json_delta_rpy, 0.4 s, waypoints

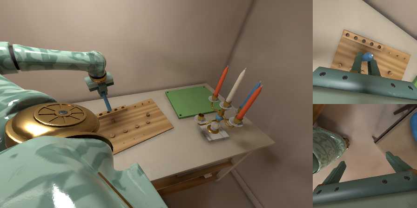R 304 -399 772, 0 0 -100, 58 -82 0, 110. L 218 629 1033, 2 39 -92, 100 -8 -1, 16. Base. Head 50 41. Camera 117 65 1390, 48 58 -66, 77 -64 0

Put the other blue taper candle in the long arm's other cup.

{"right": {"position": {"x": 0.3, "y": -0.1, "z": -0.2}}, "left": {"position": {"x": 98.3, "y": -104.6, "z": 19.7}, "rotation": {"roll": -11.2, "pitch": 0.8, "yaw": -22.4}, "grip": 0.10}}
